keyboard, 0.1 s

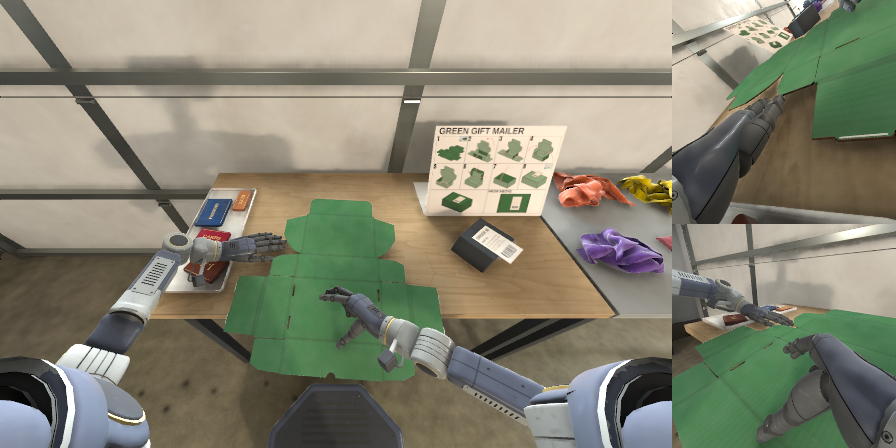R -8 597 204, -72 69 1, -32 -35 88, 96, tips 15 -12 123, 24 106 124, 6 106 125, -10 41 66, -22 39 60. L -249 661 406, 31 94 12, -86 33 -38, 29, tips 55 -104 75, 27 -144 97, 5 -153 102, -18 -145 97, -40 -123 85. Base. Head 0 49. Camera 1401, 0 75 66, 100 0 0

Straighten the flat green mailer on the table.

L> d14 w7 i1 e1 x1
